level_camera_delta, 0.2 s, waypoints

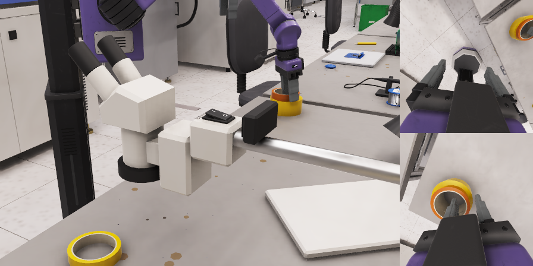R 286 415 1342, 15 99 4, 24 0 -97, 42. L 99 195 1602, 0 100 0, 24 0 -97, 94. Camera 482, 0 38 93, 100 0 0

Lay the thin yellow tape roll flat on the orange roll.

R498487500500500500515 L500500500
